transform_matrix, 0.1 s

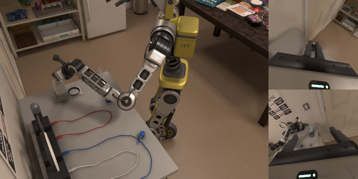R 375 -104 405, 65 70 -30, 69 -71 -16, 110. L 586 315 168, 77 -27 -57, -34 -94 -1, 12. Base. Camera -39 1227 1016, 15 -71 -68, -98 -21 0
right matrix: 0.328 0.690 0.646 0.375 0.103 -0.706 0.701 -0.104 0.939 -0.163 -0.303 0.405; gripper: 0.110
left matrix: 0.538 -0.335 0.773 0.586 -0.198 -0.942 -0.271 0.315 0.819 -0.007 -0.574 0.168; gripper: 0.012
base: 0.000 0.000 0.000

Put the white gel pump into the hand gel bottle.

right matrix: 0.327 0.690 0.646 0.375 0.103 -0.706 0.701 -0.103 0.939 -0.163 -0.302 0.405
left matrix: 0.539 -0.335 0.773 0.586 -0.197 -0.942 -0.271 0.315 0.819 -0.006 -0.574 0.160; gripper: 0.000
